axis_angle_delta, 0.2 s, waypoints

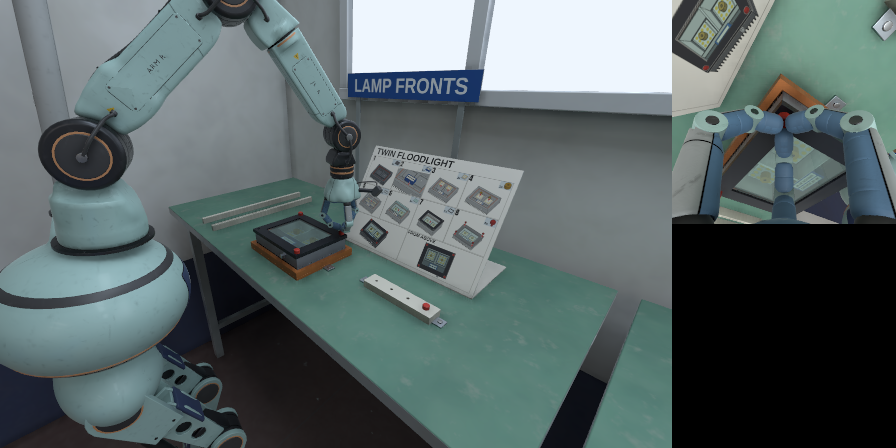R 465 -109 79, 1 0 -100, -98 -18 -1, 5, tips 0 -10 133, 9 5 133, -9 5 133. Base. Camera -19 -722 450, 55 73 -41, 80 -61 -1

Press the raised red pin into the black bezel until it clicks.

position: 0.0 0.0 -0.5; gripper: 0.0; thumb: 0.0 0.5 0.0; index: -0.5 -0.3 0.0; middle: 0.5 -0.3 0.0
base: 0.0 0.0 0.0
